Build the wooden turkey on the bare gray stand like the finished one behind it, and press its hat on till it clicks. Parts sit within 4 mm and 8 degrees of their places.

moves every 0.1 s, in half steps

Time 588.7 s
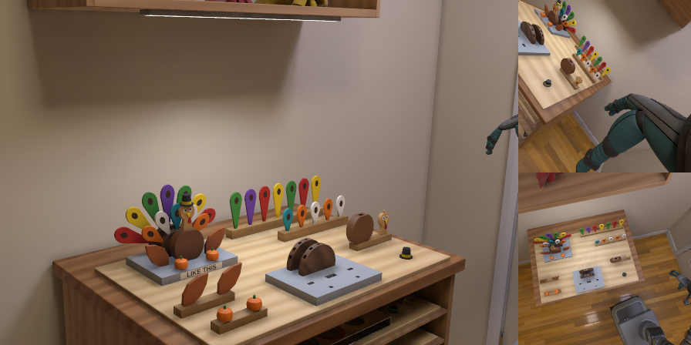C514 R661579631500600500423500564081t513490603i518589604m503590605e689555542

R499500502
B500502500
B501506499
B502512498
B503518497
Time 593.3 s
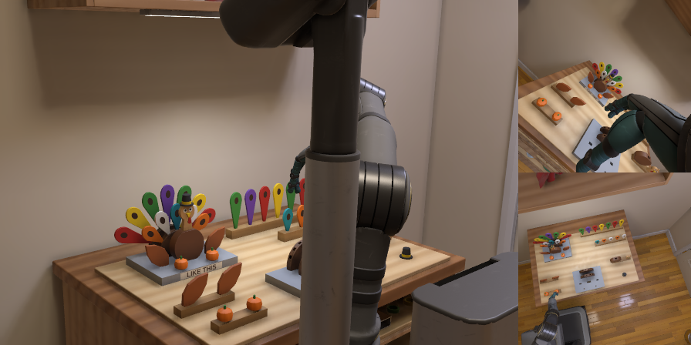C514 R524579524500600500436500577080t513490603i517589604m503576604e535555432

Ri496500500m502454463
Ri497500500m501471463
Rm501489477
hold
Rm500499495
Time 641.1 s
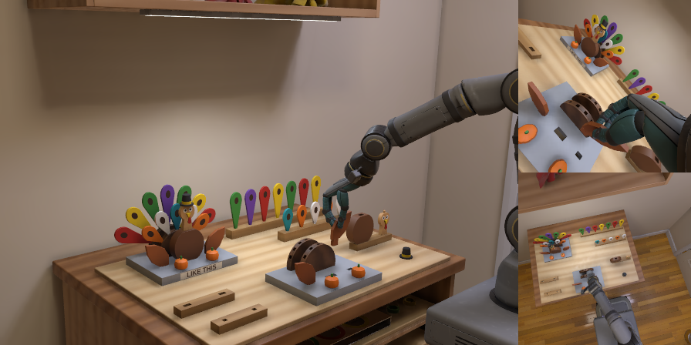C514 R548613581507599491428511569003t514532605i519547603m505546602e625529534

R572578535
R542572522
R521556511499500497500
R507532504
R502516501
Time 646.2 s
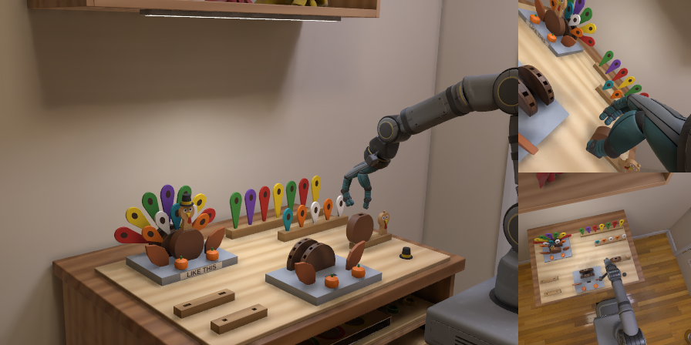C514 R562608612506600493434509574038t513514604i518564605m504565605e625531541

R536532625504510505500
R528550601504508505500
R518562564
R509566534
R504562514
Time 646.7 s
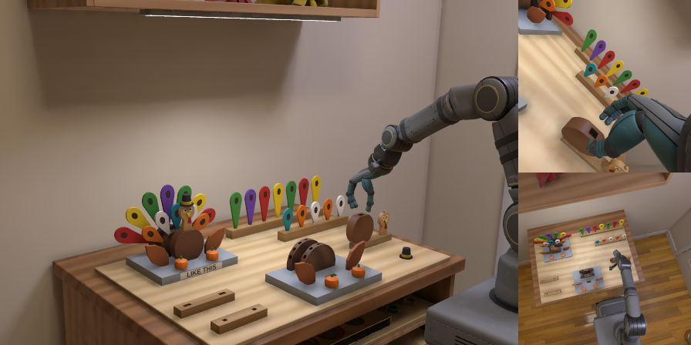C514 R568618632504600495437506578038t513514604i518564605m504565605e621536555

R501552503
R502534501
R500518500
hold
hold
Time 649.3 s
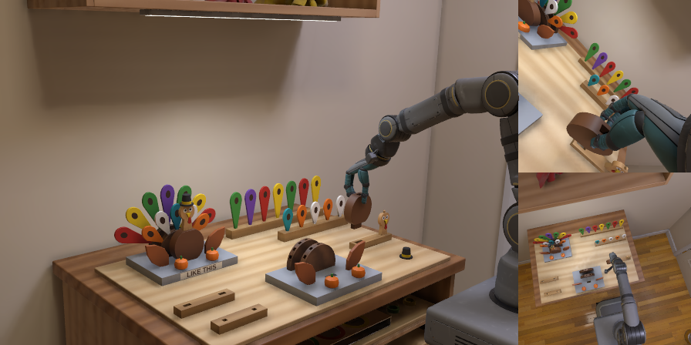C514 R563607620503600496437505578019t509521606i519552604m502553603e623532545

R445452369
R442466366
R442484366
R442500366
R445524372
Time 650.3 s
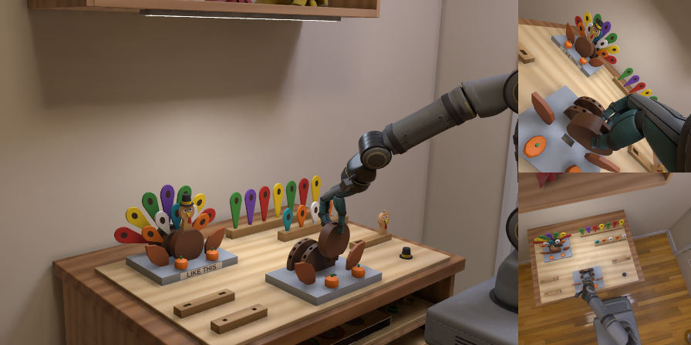C514 R542614573504600496437505578019t509521606i519552604m502553603e624529532

R497532496
R500516500
hold
hold
hold
hold
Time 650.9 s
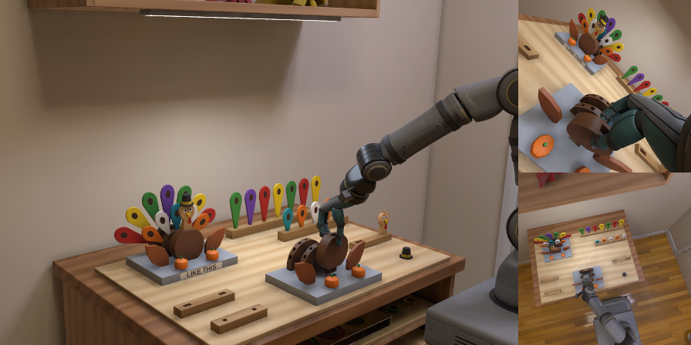C514 R542618572503600496437505578019t509521606i519552604m502553603e623530533

R498500504497506496500
R497504505493510492500
R495508504493510492500
R498512504494506495500
R499512502
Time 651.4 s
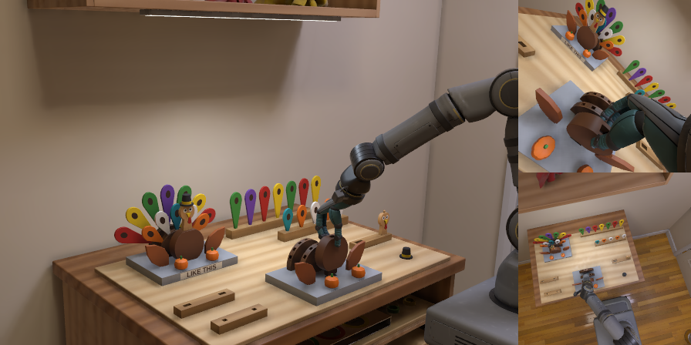C514 R541620572507599492442510580019t509521606i519552604m502553603e620531535

R502514501
R501514503
R501514503
R501514503
R502514501
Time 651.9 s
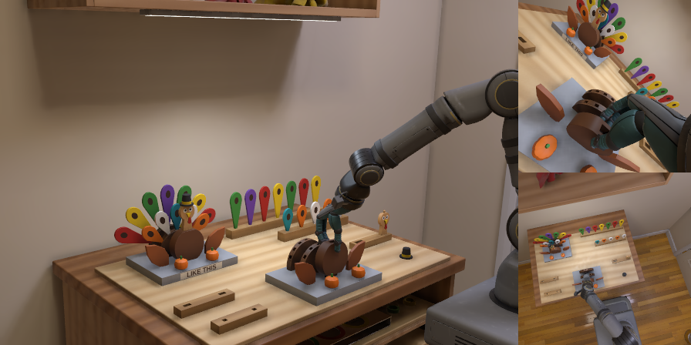C514 R541623572507599492442511580019t509521606i519552604m502553603e618531536

R502512501
hold
hold
hold
Rt504521495i499490496m501490495
Rt502509498i500496498m500496498
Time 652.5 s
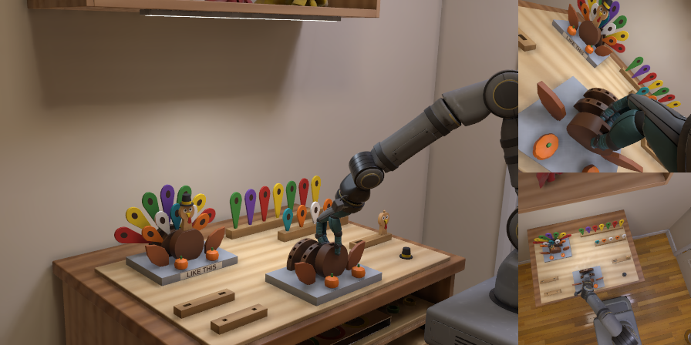C514 R541624572507599492442511580019t510521606i519552604m502553603e618531536

Rt499500500i500501500m500501500
Rt499499500
Rt499499499i500502500m500502500
R499496502t500499499i500502500m500502500
R499482502t500497499i500504500m500504500
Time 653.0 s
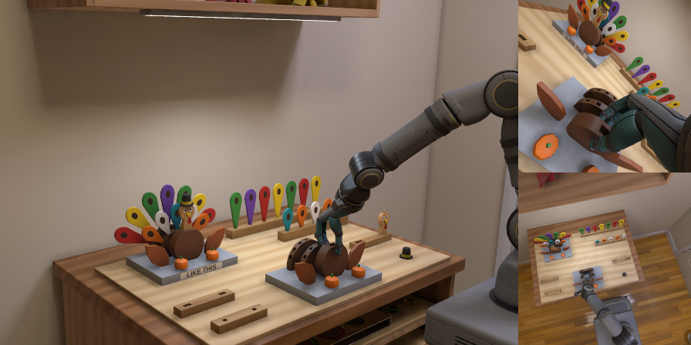C514 R541624572507599492442511581023t509519606i519554604m502555603e618531536

R500462504t502491498i500511501m500512501
R504436514t502493499i499511501m501512502
R509416525501496503500t502497499i499507501m501508501
R522408557503492508500t502501500i499502501m501501501
R535412588505488512500m501498500
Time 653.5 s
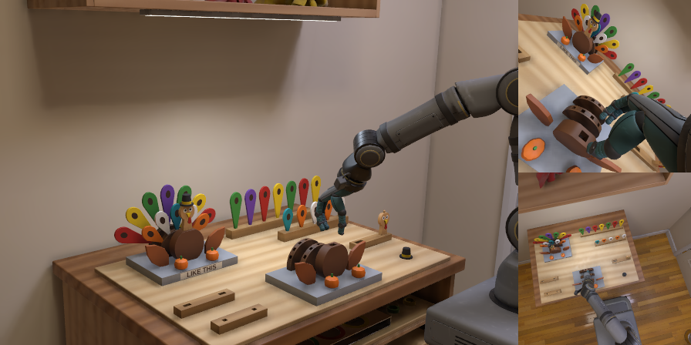C514 R542613575506600492441510580042t511512604i518565605m503567605e624529533

R543428624508486515500
R544448645509484518500m500498500
R536470659509484518500t500501500
R524486664509482518500
R506502666510482516500
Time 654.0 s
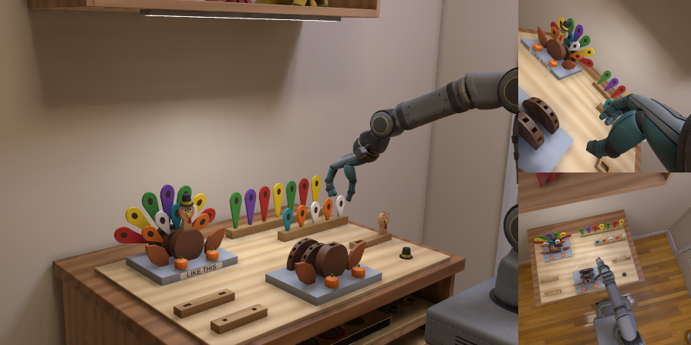C514 R550600606493600497431498572038t513514605i518565606m503564605e626530538

R489514666511482517500
R468526659510484519500e472556630
R451536653510484519500
R436550643509484521500
R428560632509482518500
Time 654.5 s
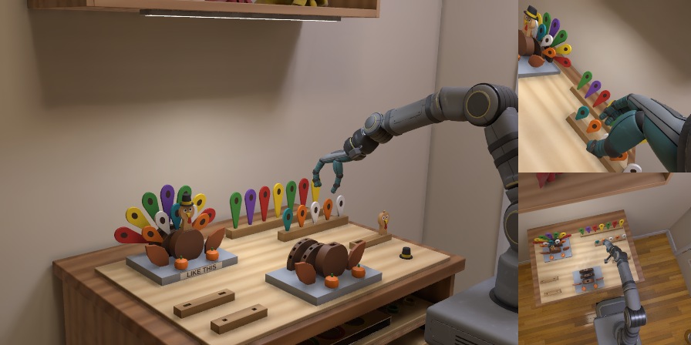C514 R543606640481598502424484563038t513514605i518565606m503564605e619543565

R433572605508486515500
R442578576505490512500
R462578539
R477574513
R489564499
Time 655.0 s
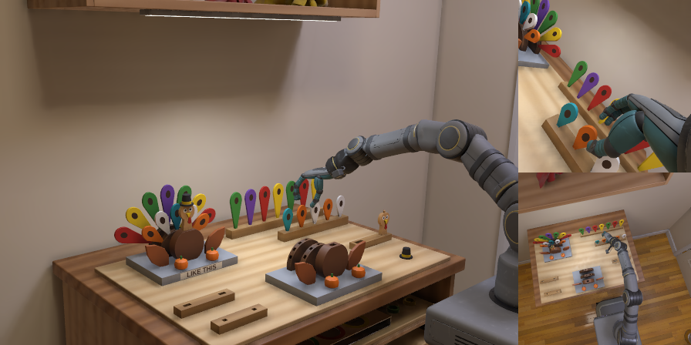C514 R532621656473596504421476557038t513514605i518565606m503564605e612564581

R493552496502498501500
R495534497
hold
hold
hold
hold
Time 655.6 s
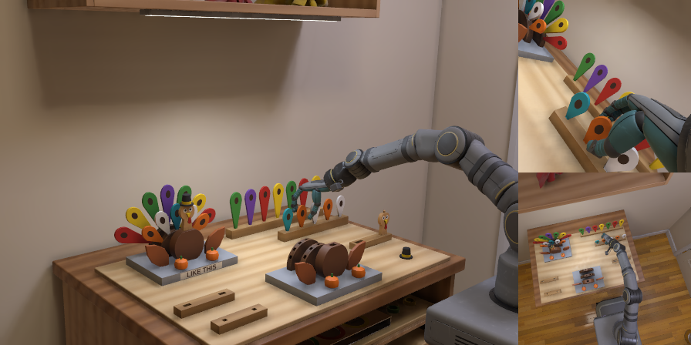C514 R531629655473596504421475556038t513514605i518565606m503564605e612567582

hold
Rt500512500i500494500m500495501
Rt499513500i501495501
Rt500513499i501495501m500495501
Rt501514498i500495500m500495501
Rt502514497i500495500m500495501
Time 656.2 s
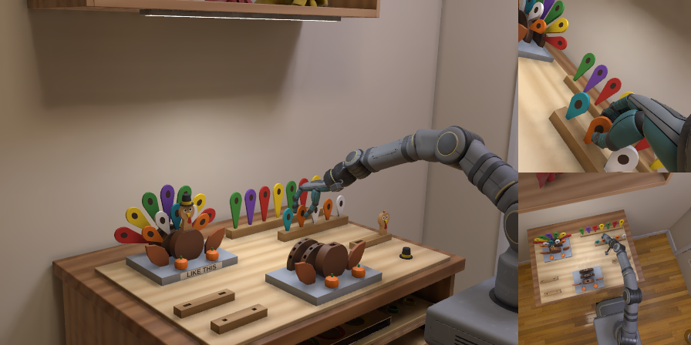C514 R531629655473596504421475556017t513529604i519559607m503558606e612567582

Rt502512497i500495500m500494500
Ri500495500m500493499
Rt501508498i499495500m500492499
Rt501512497i499495500m500494499
Rt501513496i499495500m500495499
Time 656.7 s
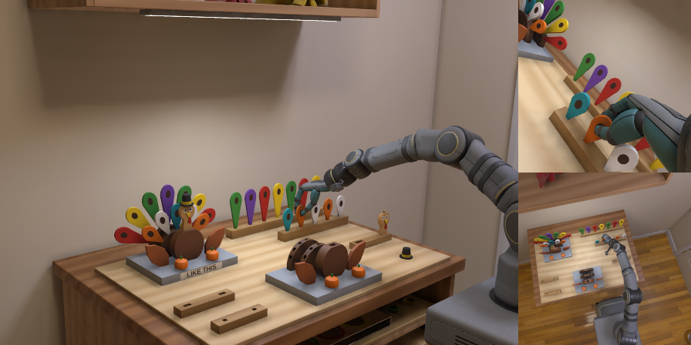C514 R531629655473596504421475556001t514538603i518554607m503550607e612567582

Rt501515493i499492498m501493497
R500500500m501491496
Rt500514493i500492498
Rt500514492
R500496500
R500484500
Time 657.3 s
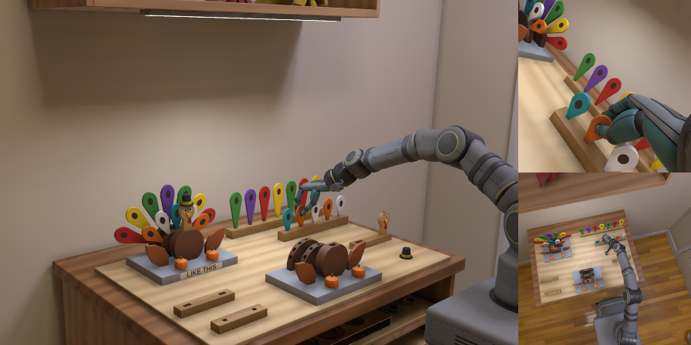C514 R531628655473596504421476556000t514539603i518554607m504549606e613567582

R500466500
R500448500
R501432494503500499500
R504410475508500493500
R508394450512500486500
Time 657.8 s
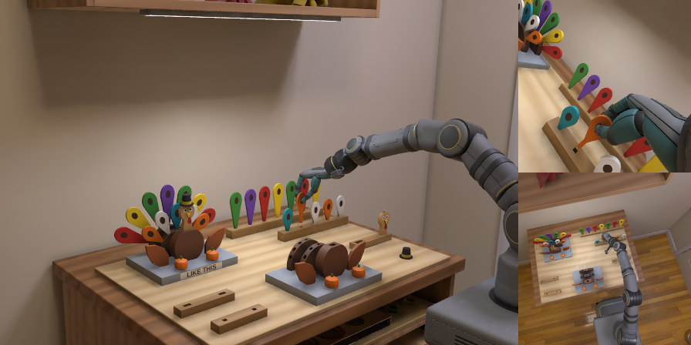C514 R531619655473596505421475556000t514539602i518553607m504549606e613561579

R513388419517500480500
R515394395520500474500
R515406377523500474500
R513420364524502472500
R507436354524502472500
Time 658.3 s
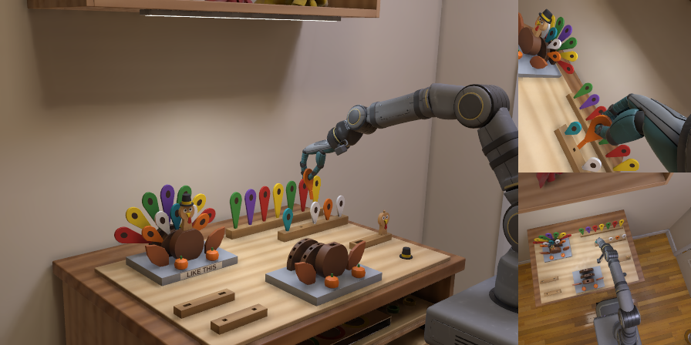C514 R534596633491597521417481552000t514539602i518553607m504549606e614539555

R499452348522500471500
R489472345521500473500
R477490346522500471500
R467512347524500472500
R457528351524500472500
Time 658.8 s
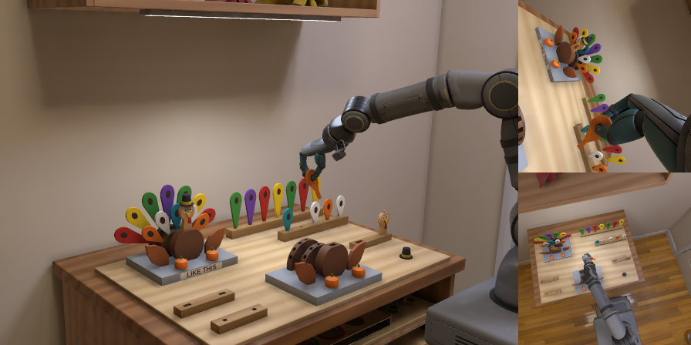C514 R532590600511592537414490550000t514539602i518553607m504549606e618531534

R447546359524500472500
R439558366524502472500
R435574375524500472500
R436584385523500474500
R446590404521500477500
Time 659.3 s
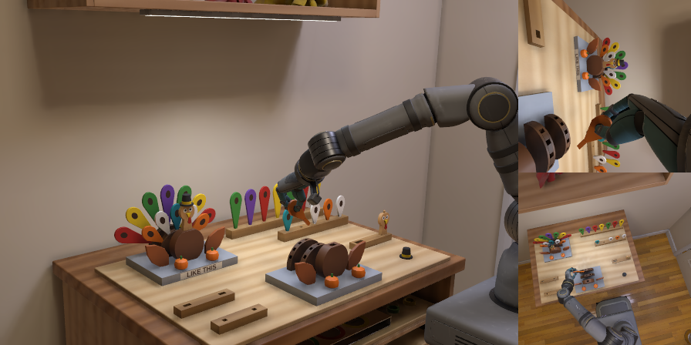C514 R520603572529580552413499549000t514539602i518553607m504549606e604536527

R459588427516500482500
R481572458510500489500
R497552485
R506528501
hold
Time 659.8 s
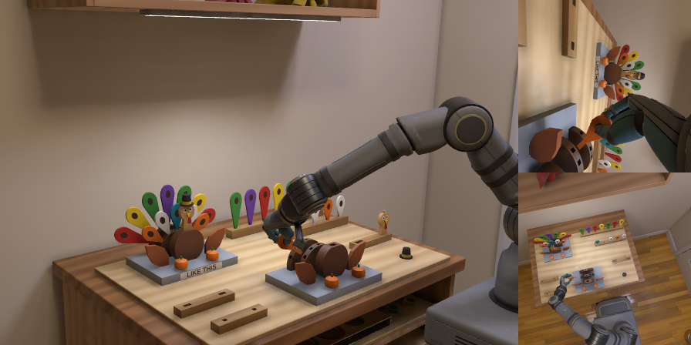C514 R515617562536573558413502550000t514539602i518553607m504549606e593544522

hold
hold
hold
R504500502
R508502502499498502500
R512504504498496504500
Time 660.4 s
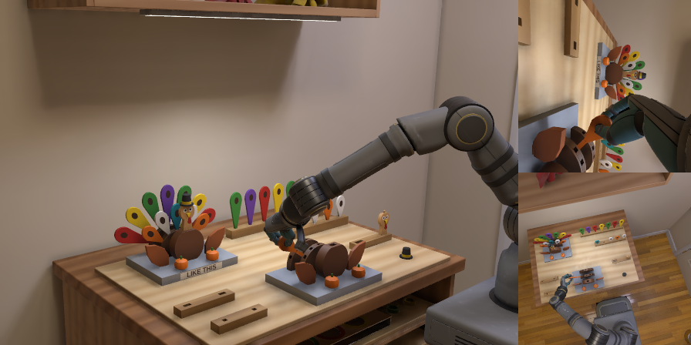C514 R516618563535574558413502549000t514539602i518553607m504549606e593544522

R512504507
R511506508
R510506507
R509508509
R509508509
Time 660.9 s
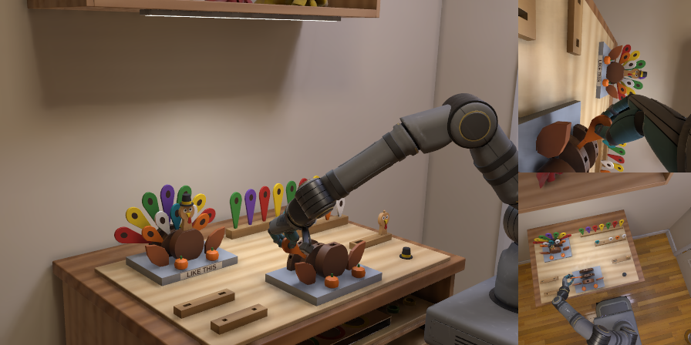C514 R518619564533574558412501548000t514539602i518553607m504549606e595543523

R511508510
R511508510
R511508510
R511508510
R511508510
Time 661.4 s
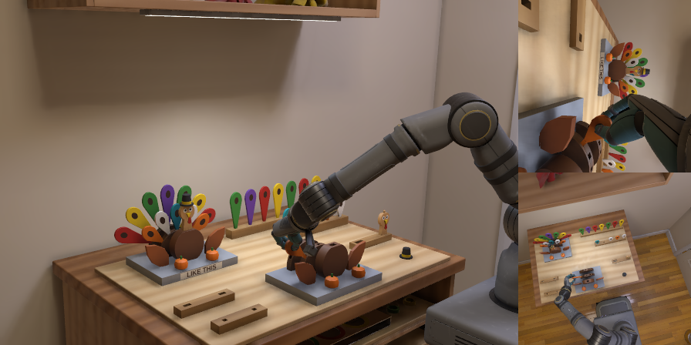C514 R520621565533574558412501548000t514539602i518553607m504549606e595542523

R509508509
R507506508
R506504505
hold
hold
hold
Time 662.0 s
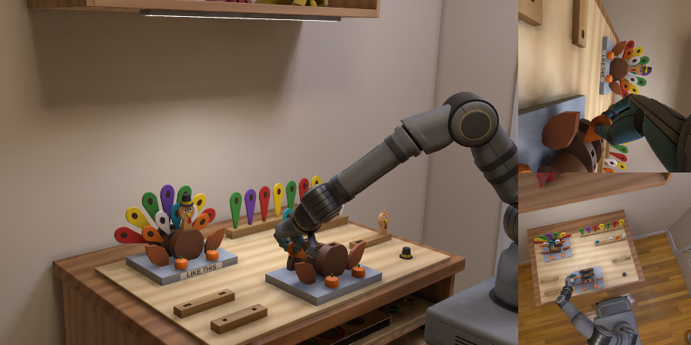C514 R521623566533574558412501548000t514539602i518553607m504549606e595542523

Rt500502499i500495499m500494497
Rt500501500i500498500m500498499
Rt500501500i500501500m500501500
Rt500501499i500502500m500502500
Rt500500499i500503500m500502500
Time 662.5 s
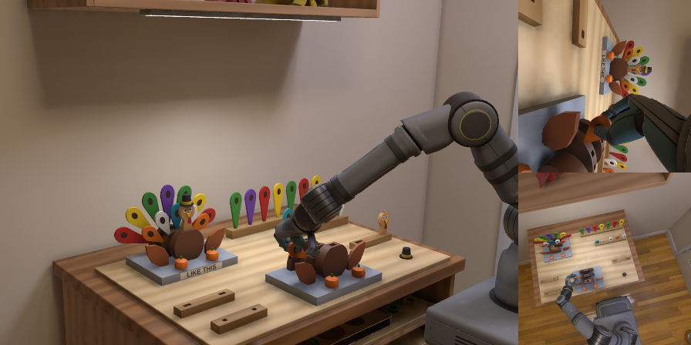C514 R521623566533574558412502548003t515537603i518554607m504551606e595542523

Rt500498500i500503500m500502500
Rt499493501i500505499m500505500
Rt499488501i499504498m500507499
Rt499489501i499502498m500505499
Rt499492501i500499499m500502499
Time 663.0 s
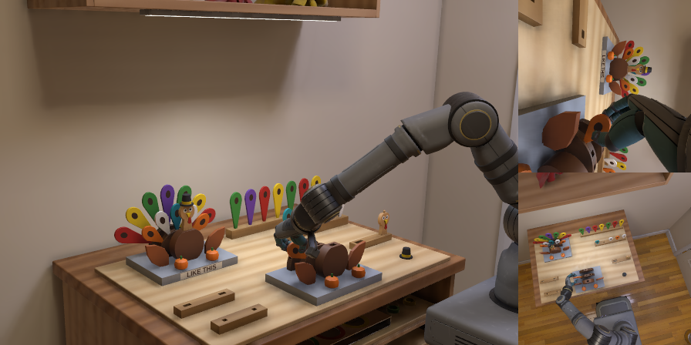C514 R521623566533574558412502548019t514527604i518559606m504557606e595542523

Rt499495501
hold
Ri500499500
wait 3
R500496500
R492488494
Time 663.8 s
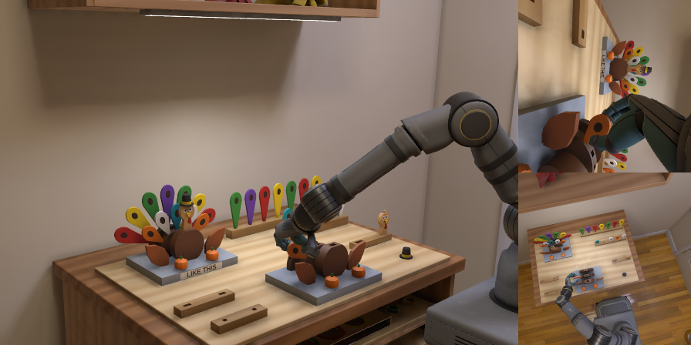C514 R521622566533574558412502548023t513522605i518557605m504557605e595542523

R483476484
R476464476
R475454478
R487440500496500503500
R503426529492500507500
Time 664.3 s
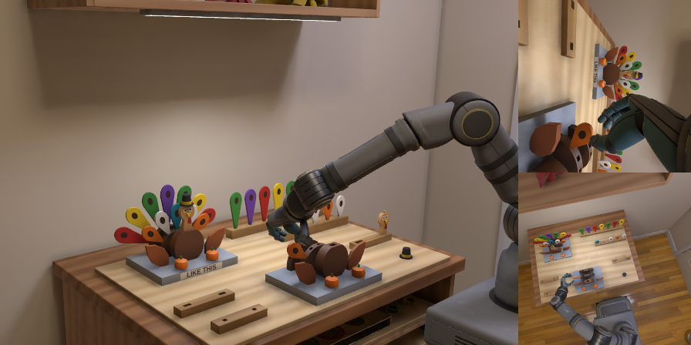C514 R517613563533575557412501548023t513522605i518557605m504557605e596542523

R523412568488500514500
R537406596483500520500
R548410620479502523500
R555418633478502525500
R555430640477502526500
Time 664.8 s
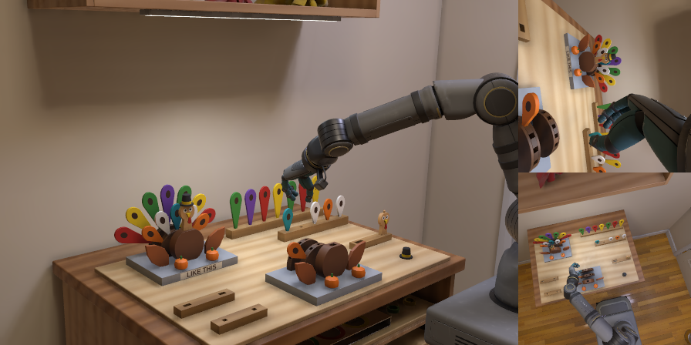C514 R525595585521586546413495549023t513522605i518557605m504557605e610533530

R554442646477500526500
R553456652477500526500
R550470658480500526500
R547488660480500526500
R542502660480500526500
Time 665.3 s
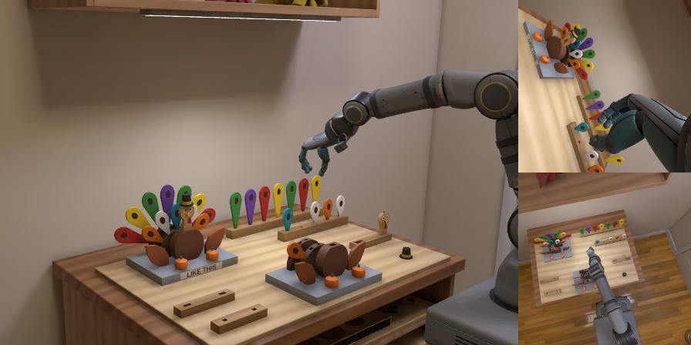C514 R534588613506594532414488550023t513522605i518557605m504557605e616532540

R538520660479500527500
R534536658477500526500
R530554654477500526500
R527568647477500526500
R521588636479500527500
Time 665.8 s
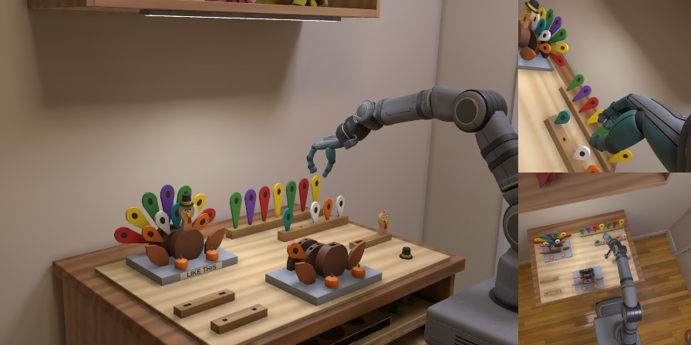C514 R541598649486598514418480554023t513522605i518557605m504557605e615544564

R517602622479500527500
R511610591483502523500
R505610559487502516500
R499596527
R495580509
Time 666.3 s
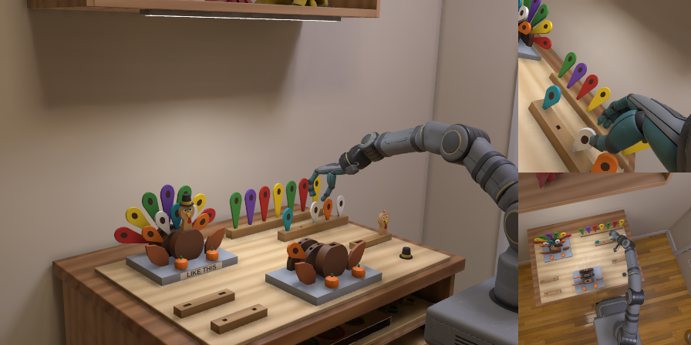C514 R542620664473596504421476557023t513522605i518557605m504557605e615565583

R496564500
R496552495
R497532496
hold
hold
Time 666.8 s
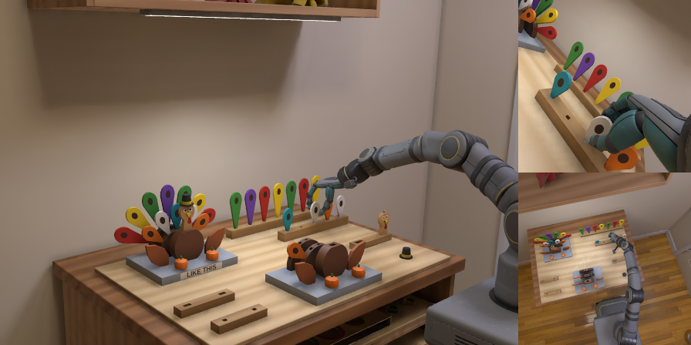C514 R542629664473596505421475557023t513522605i518557605m504557605e616570585

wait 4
R501500498
hold
hold
hold
Rt500507500i500494500m500494500
Rt500513498i500495500m500495501
Rt501513498i500495500m500495501
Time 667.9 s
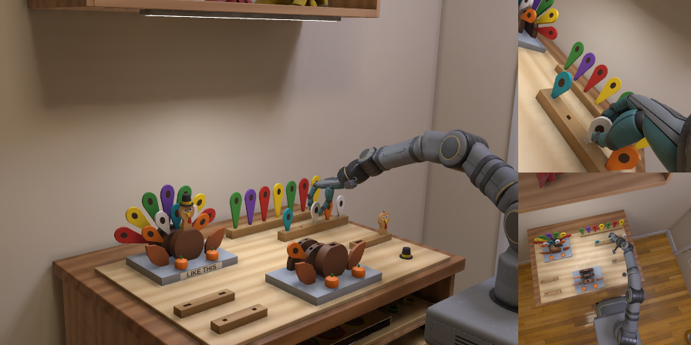C514 R542629664473596504421475557013t513528604i518553606m504553605e616569585

Rt502514497i500495500m500494500
Ri500495500m500494499
Rt502511497
Rt502514495i500495500m500494499
Rt502517493m500492498
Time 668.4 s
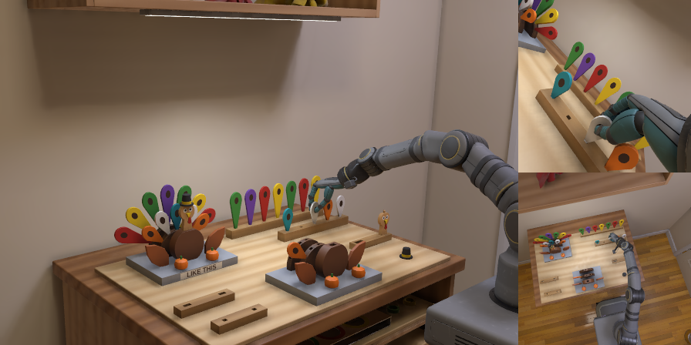C514 R542629664473596504421475557001t514538603i519553607m503550607e616569585

Rt502519491i499493499m500491497
Rt501518490i499491498m500490495
Rt500518490
hold
hold
R500484500
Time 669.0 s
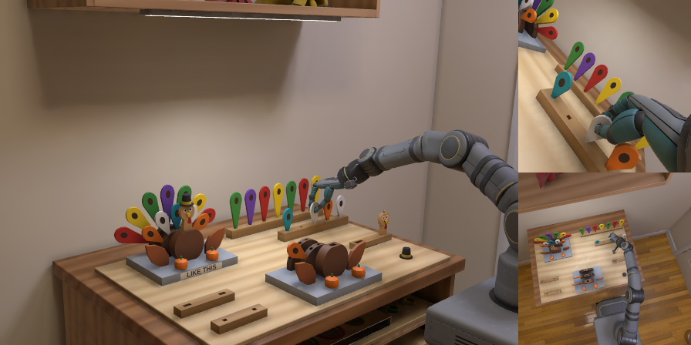C514 R542629664473596504421476557000t515539603i518554608m502548606e616569585

R500466500
R500446500
R498432495
R499414477504500497500
R497402451505498494500
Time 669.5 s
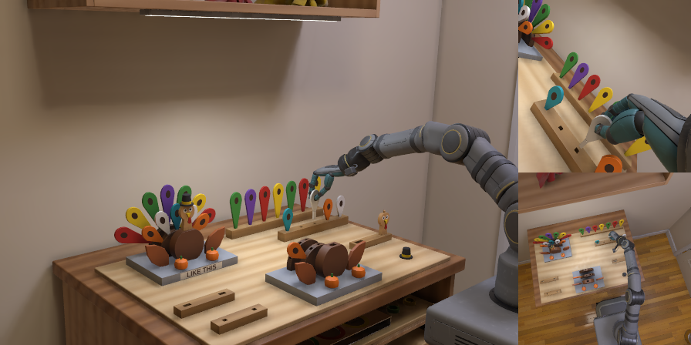C514 R541618663474596505421476556000t515539603i518554608m502548606e615564582

R495398416510500489500
R492406390511500488500
R489420370512500486500
R488434360510500485500
R483446356510500485500
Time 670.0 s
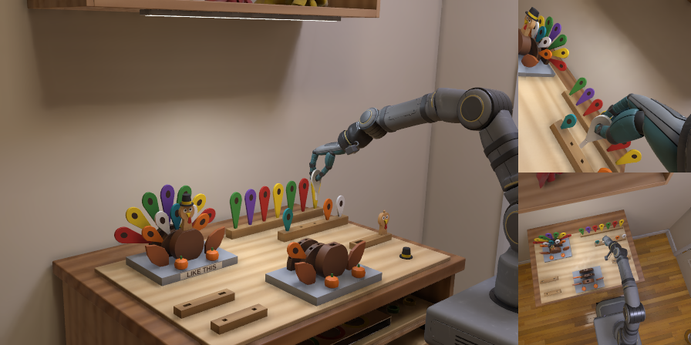C514 R540599640482598513419478554000t515539603i518554608m502548606e618541562

R479456351510500485500
R475466349512500486500
R469474348512500486500
R465484348512500486500
R461492351510500485500
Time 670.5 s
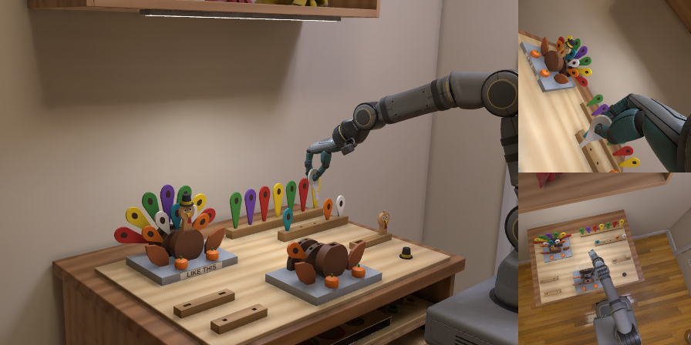C514 R534592608492597522417482553000t515539603i518554608m502548606e621531539

R458502352510500485500
R455512354512500486500
R454528363512500486500
R459544377511500488500
R472562406508500489500
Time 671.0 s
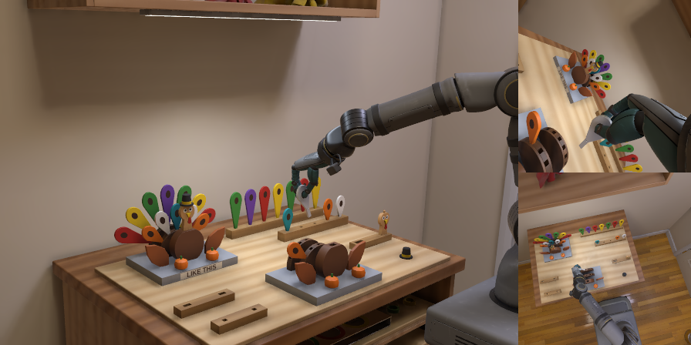C514 R525595577503595530415486551000t515539603i518554608m502548606e620530531

R488570437506500492500
R501566471
R509554491
R510532503500500500500
hold
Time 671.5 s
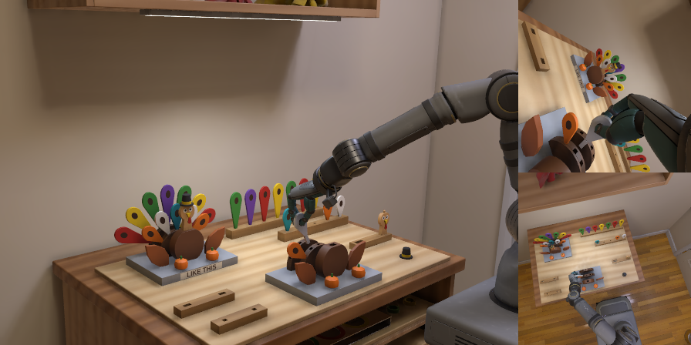C514 R525608569506594533415488551000t515539603i518554608m502548606e615531530

hold
R501500503
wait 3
R501500503
R502500505
hold
hold
